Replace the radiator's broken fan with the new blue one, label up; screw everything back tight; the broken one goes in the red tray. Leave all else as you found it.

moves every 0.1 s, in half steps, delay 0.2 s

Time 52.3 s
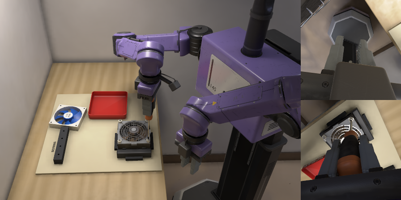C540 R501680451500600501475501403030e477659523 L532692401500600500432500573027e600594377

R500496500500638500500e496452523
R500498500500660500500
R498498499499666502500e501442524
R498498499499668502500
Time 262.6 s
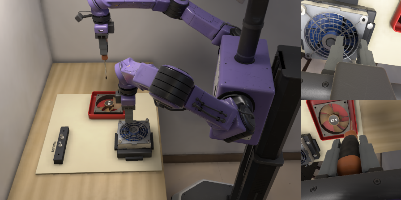C540 R455671531501600499495501600030e527636569 L480710471500600500495500600026e514619403

L354510450
L353510451e459556520
L354508453e455562528
L356508454
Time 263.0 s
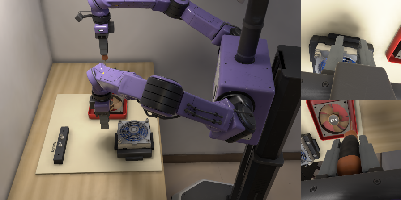C540 R455671531501600499495501600030e527636569 L458711464501600500495500600026e508626403

L358508454
L367508456
L389506464
L414504474
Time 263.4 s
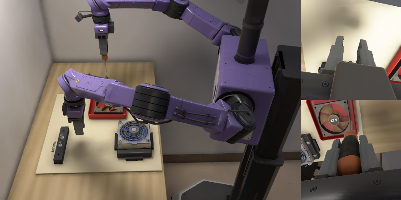C540 R455671531501600499495501600030e527636569 L436712457501600500495500600026e501635408

L446502486
hold
hold
L497500500
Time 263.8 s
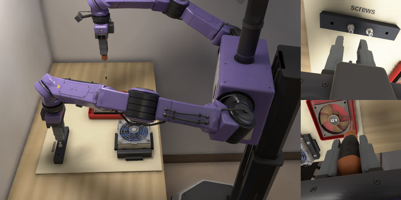C540 R455671531501600499495501600030e527636569 L421713451501600500495500600026e496645417

hold
hold
L500518500
L502534501
L503552500
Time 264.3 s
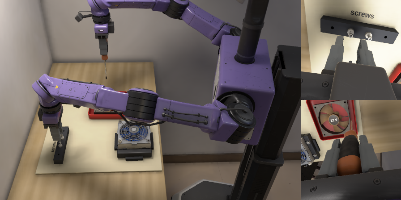C540 R455671531501600499495501600030e527636569 L419713451500600500495500600026e496646418

L503560500
L500558500
L500550500
L500534500
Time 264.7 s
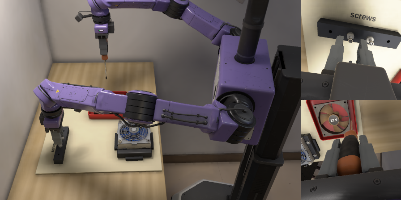C540 R455671531501600499495501600030e527636569 L420719451500600500495500600026e495648418

hold
hold
L500502500500500500483
L500500500
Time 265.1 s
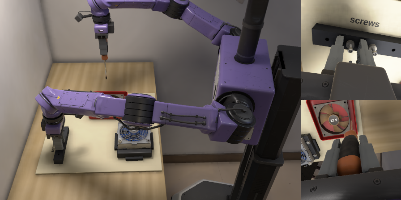C540 R455671531501600499495501600030e527636569 L420726451500600500495500600026e495651419

hold
hold
L500496500
L500484500500500500496e501500493
L500466500500500500504
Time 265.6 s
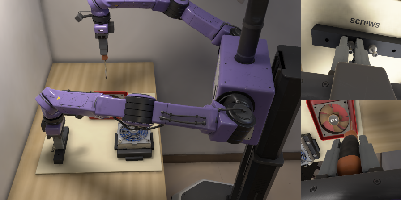C540 R455671531501600499495501600030e527636569 L420726451500600500495500600013e495651419

L501452498
L501444498
L503438500
L503434503
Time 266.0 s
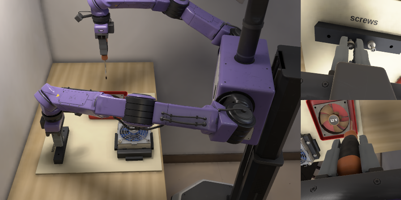C540 R455671531501600499495501600030e527636569 L419721451500600500495500600013e495650418

L521426510
L541420519
L574422534
L599430544e540418453
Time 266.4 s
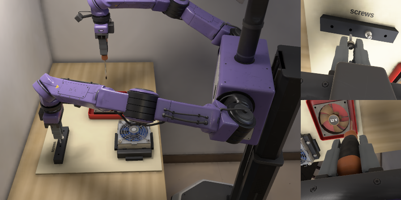C540 R455671531501600499495501600030e527636569 L421711452500600500495500600013e496646417

L619450554e544422451
L630470557e545432457
L634486558e543440465
L636496560e541446477
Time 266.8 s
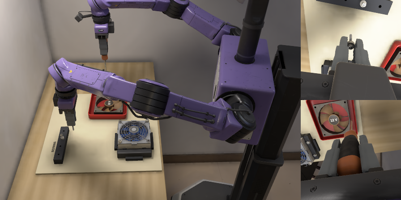C540 R455671531501600499495501600030e527636569 L435701458499600500495500600013e502633411

L637498558e539452485
L636500560e536454494
L631504559e531460500
L619512554
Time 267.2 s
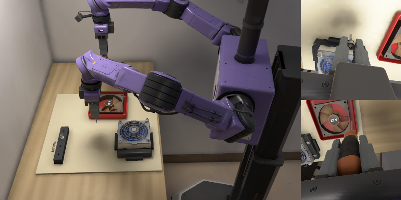C540 R455671531501600499495501600030e527636569 L455700467499600500495500600013e508624407

L590526539
L553536524
L525532511
hold
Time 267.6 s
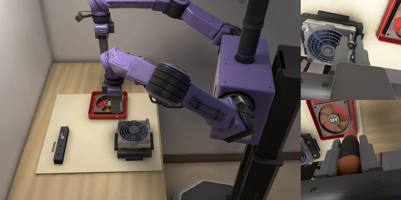C540 R455671531501600499495501600030e527636569 L472702475499600500495500600013e512618407

hold
hold
hold
hold
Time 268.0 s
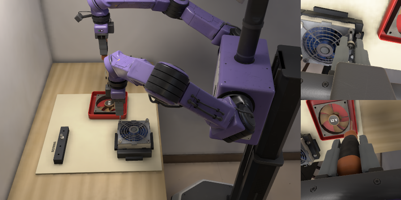C540 R455671531501600499495501600030e527636569 L474705476500600500495500600013e512619408

hold
L498510499
L497520500
L497530500
L499532502
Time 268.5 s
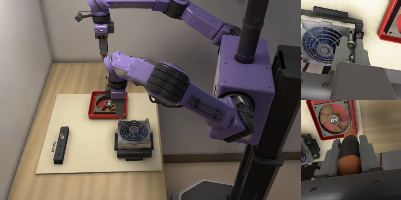C540 R455671531501600499495501600030e527636569 L474706476500600500495500600013e512619408

L500524500
hold
hold
hold
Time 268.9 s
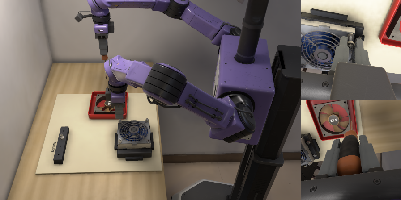C540 R455671531501600499495501600030e527636569 L474710476500600500495500600013e511620409

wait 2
L500512500e493510496
L500524500
L500536500
L500536500500500500513
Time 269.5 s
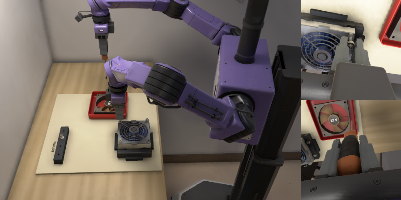C540 R455671531501600499495501600030e527636569 L474711476500600500495500600013e510620409

L500528500
hold
hold
L500498500
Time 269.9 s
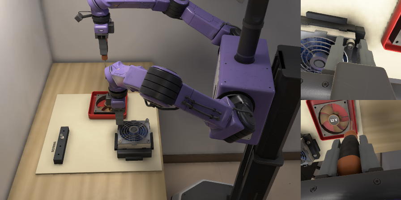C540 R455671531501600499495501600030e527636569 L474716476500600500495500600026e508623410

L498480499
L490462497
L459454489
L427458480e494512492
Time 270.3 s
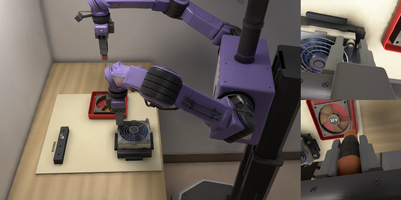C540 R455671531501600499495501600030e527636569 L473716476500600500495500600026e508623410

L394476470e479532498
L375494465e468546507
L365506462e463554516
L362510462e460558526
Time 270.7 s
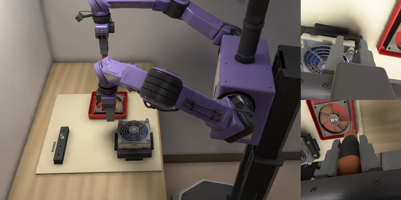C540 R455671531500600499495501600030e527636569 L463709473500600500495500600026e508623409

L362512462e459564536
L362512462e460570544
L366512463
L374512466
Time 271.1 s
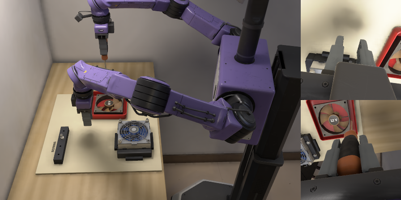C540 R455671531501600499495501600030e527636569 L442711467501600500495500600026e502632412

L397510473
L422508481
L452504488
hold
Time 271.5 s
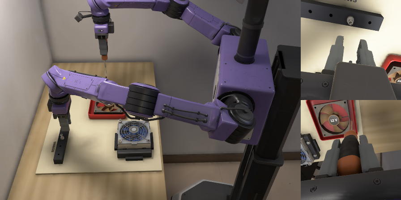C540 R455671531501600499495501600030e527636569 L423713462501600500495500600026e496644421

L491500498
hold
hold
hold
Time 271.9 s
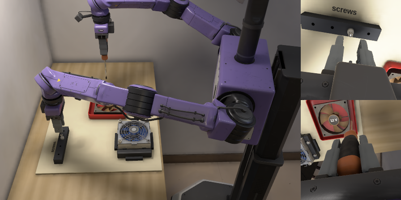C540 R455671531501600499495501600030e527636569 L419713461500600500495500600026e495649427

L500516500
L501534498
L501554498
L501562498
L500558500
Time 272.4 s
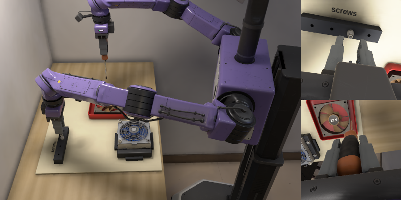C540 R455671531501600499495501600030e527636569 L419716461500600500495500600026e495650427

L502550501
L502534501
hold
hold
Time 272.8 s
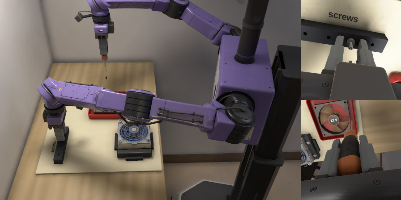C540 R455671531501600499495501600030e527636569 L419724461500600500495500600026e494654427

L500502500500500500483
hold
hold
hold
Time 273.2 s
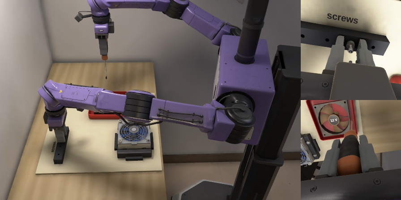C540 R455671531501600499495501600030e527636569 L419726461500600500495500600013e494655427

L500496500
L500482500502500501496
L500466500502500501504
L501452498
L503444500500500500500
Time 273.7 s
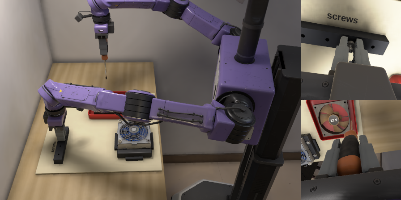C540 R455671531501600499495501600030e527636569 L419725461500600500495500600013e494655427

L501438498
L504434498e505474494
L524426497e510452469
L549424494e521428442
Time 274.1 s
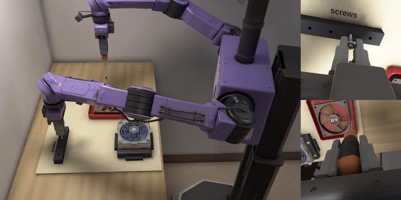C540 R455671531501600499495501600030e527636569 L419717461500600500495500600013e495650426

L584426490e537406413
L614436486e548400399
L635452483e559408396
L643466482e564420400
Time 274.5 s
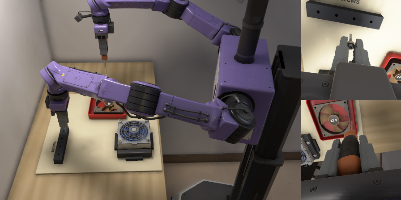C540 R455671531501600499495501600030e527636569 L426706460499600500495500600013e497641419

L648480483e566436407
L650490483e565448414
L650498483e566458419
L652500482e566466425
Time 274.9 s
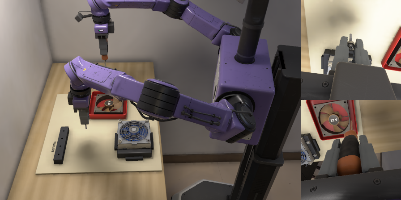C540 R455671531501600499495501600030e527636569 L447700458499600500495500600013e507628403

L652502482e567472431
L650502483e566478435
L649502482e566484438
L649502482e565488442
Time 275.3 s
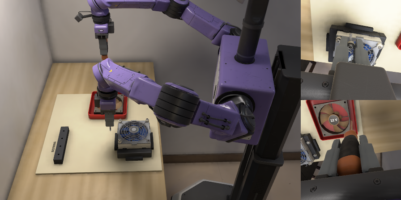C540 R455671531501600499495501600030e527636569 L470700455499600500495499600013e517621391

L643506482e561492447
L632512483e548506449
L597524488e521522460
L559536492e499528473
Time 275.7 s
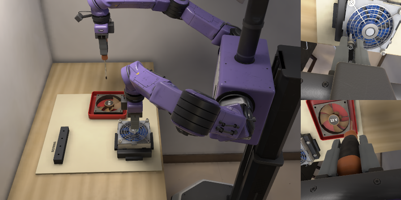C540 R455671531501600499495501600030e527636569 L492700452499600500495499600013e527619382

L527532496
L508522499
hold
hold
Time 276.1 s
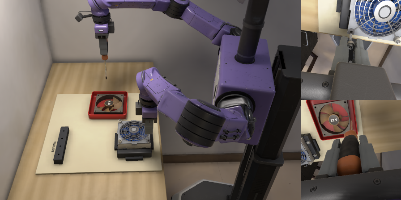C540 R455671531501600499495501600030e527636569 L502705451500600500495500600013e529622377

hold
hold
hold
L500510500
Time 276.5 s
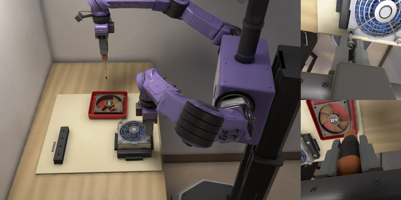C540 R455671531501600499495501600030e527636569 L502705451500600500495500600013e529623377

L502520501
L502530501
L500530500
L500522500
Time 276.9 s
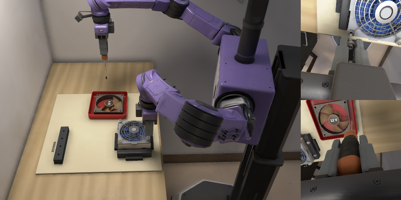C540 R455671531501600499495501600030e527636569 L502707451500600500495500600013e528623377

L500512500
hold
hold
L500500500
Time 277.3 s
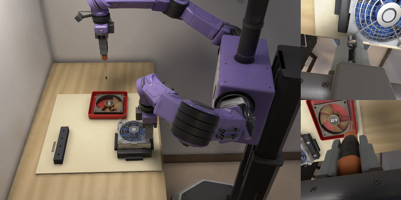C540 R455671531501600499495501600030e527636569 L502710451500600500495500600013e527623378

hold
L500502500
L500512500
L500526500
L500534500e482512506
L500536500500500500513e482514506
L500526500
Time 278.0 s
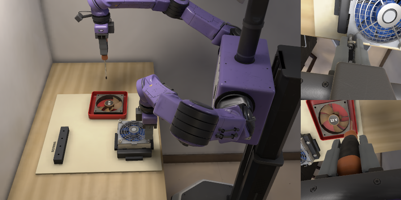C540 R455671531501600499495501600030e527636569 L502712451500600500495500600013e526624378

hold
hold
L502498501
L502480501
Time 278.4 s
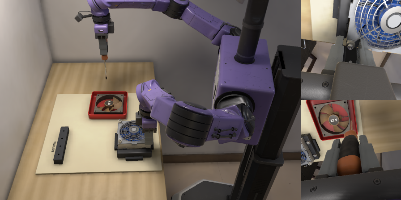C540 R455671531501600499495501600030e527636569 L502716451500600500495500600026e524625379

L497458503
L486436517
L477424530e508470522
L471436544e492472538
